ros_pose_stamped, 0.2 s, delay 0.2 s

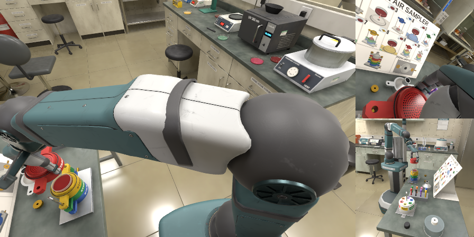R 270 480 1022, 0 0 -100, 43 90 0, 72, tips 14 5 125, 21 92 128, 4 92 125. Base. Head -10 48. Camera 18 160 1427, 66 -12 -74, -17 -98 0
pose: {position: {x: 0.2699, y: 0.4800, z: 1.0218}, orientation: {x: -0.221, y: -0.975, z: -0.001, w: 0.001}}
gripper: {position: 0.0721}
thumb: {thumb_x: 0.0145, thumb_y: 0.0052, thumb_z: 0.1247}
index: {index_x: 0.0211, index_y: 0.0925, index_z: 0.1276}
middle: {middle_x: 0.0043, middle_y: 0.0922, middle_z: 0.1255}
base: {forward: 0.0000, left: 0.0000, turn_left: 0.000}
head: {pan: -0.174, tilt: 0.838}

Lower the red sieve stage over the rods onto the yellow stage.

pose: {position: {x: 0.2635, y: 0.4849, z: 0.9929}, orientation: {x: -0.215, y: -0.977, z: -0.001, w: 0.001}}
gripper: {position: 0.0570}
thumb: {thumb_x: 0.0163, thumb_y: 0.0462, thumb_z: 0.1177}
index: {index_x: 0.0194, index_y: 0.0734, index_z: 0.1287}
middle: {middle_x: 0.0056, middle_y: 0.0729, middle_z: 0.1233}
